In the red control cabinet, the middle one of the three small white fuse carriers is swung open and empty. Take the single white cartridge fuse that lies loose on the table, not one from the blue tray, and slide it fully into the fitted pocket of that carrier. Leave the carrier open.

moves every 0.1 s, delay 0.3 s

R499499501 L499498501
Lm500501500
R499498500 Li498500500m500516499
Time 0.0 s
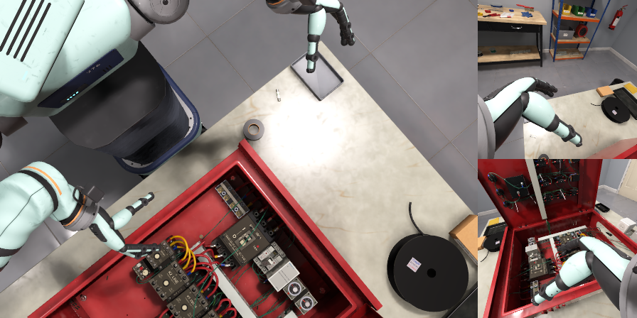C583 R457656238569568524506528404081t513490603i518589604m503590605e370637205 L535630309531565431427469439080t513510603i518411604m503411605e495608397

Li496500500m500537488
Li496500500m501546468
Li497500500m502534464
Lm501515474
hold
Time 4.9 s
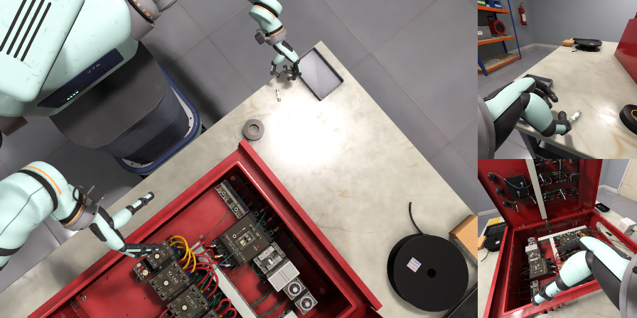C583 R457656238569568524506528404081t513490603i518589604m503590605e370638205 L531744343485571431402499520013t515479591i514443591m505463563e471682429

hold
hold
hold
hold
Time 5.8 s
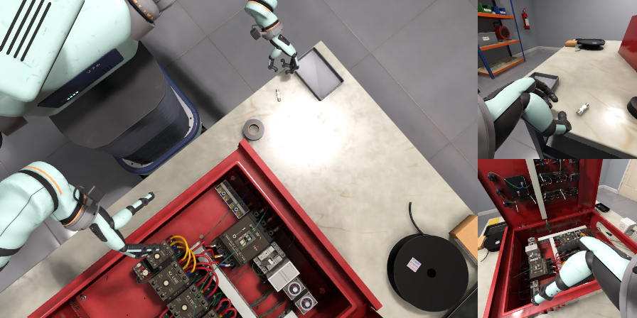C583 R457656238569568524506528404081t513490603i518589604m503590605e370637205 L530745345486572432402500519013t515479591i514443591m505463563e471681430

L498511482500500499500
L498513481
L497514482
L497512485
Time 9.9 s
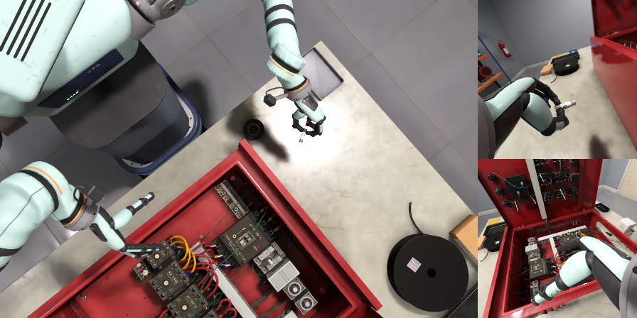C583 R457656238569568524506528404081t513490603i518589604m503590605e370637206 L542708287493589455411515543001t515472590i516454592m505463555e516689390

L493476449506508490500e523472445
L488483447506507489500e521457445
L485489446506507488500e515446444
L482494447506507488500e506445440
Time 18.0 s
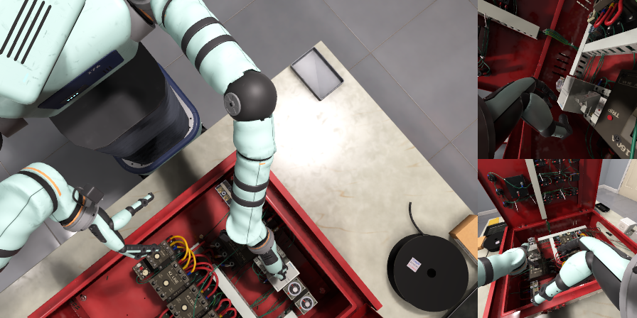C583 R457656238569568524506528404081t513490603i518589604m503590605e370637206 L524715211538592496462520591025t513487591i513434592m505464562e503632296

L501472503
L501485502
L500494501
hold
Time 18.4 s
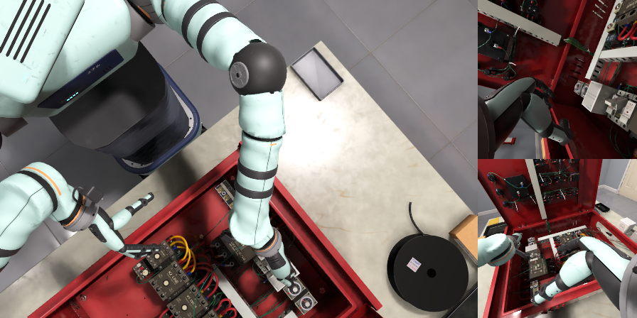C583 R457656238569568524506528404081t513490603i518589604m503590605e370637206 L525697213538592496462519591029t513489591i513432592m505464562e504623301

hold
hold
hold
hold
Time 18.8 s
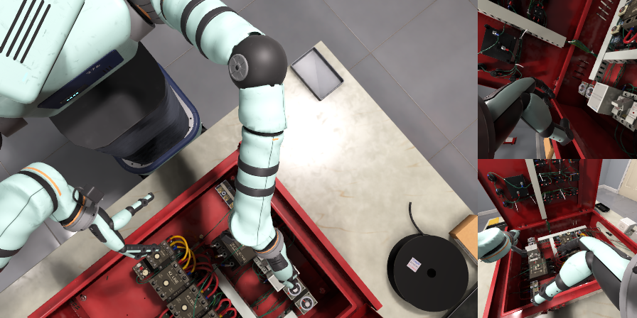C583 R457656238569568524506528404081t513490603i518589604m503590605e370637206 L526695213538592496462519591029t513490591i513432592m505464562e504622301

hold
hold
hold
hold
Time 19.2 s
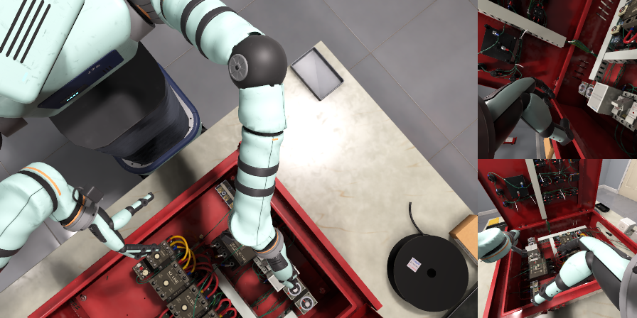C583 R457656238569568524506528404081t513490603i518589604m503590605e370637206 L526695213538592496462519591029t513490591i513432592m505464562e504622301

hold
hold
hold
hold
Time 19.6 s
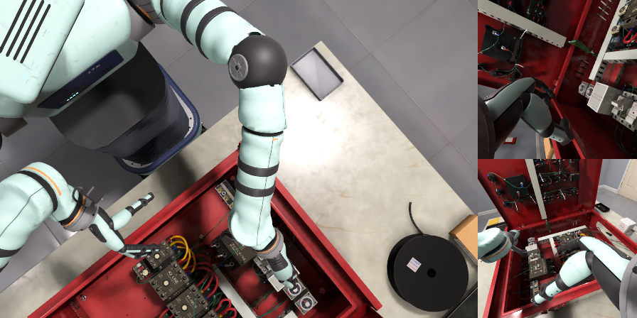C583 R457656238569568524506528404081t513490603i518589604m503590605e370637206 L526695213538592496462519591029t513490591i513432592m505464562e504622301

done
